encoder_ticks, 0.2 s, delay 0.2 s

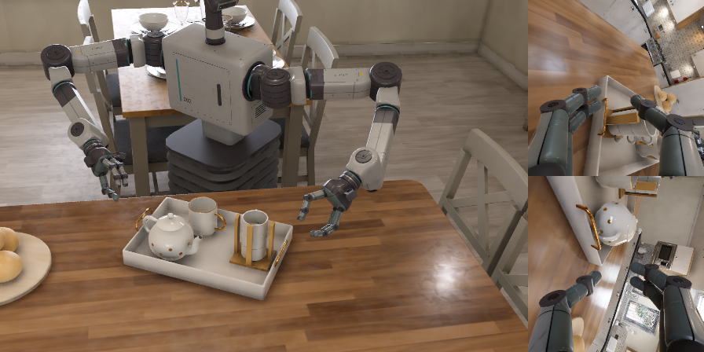R joints 93 41 -110 111 30 -1 37, 576 77 144, 31 89 -34, -12 39 91, 40, tips 0 -29 145, 12 28 146, -12 28 146. L joints 83 130 -102 113 -15 27 -126, 405 615 168, 87 -20 -45, 21 -67 71, 40, tips 0 29 145, 12 -28 146, -12 -28 147. Torso joints 273. Camera 1552 1209 1133, -71 -46 -54, -57 82 4
3106,2514,800,3307,2388,2039,2466,40,0,-29,145,12,28,146,-12,28,146,2989,3523,890,3339,1875,2359,611,40,0,29,145,12,-28,146,-12,-28,147,273

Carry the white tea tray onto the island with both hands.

done
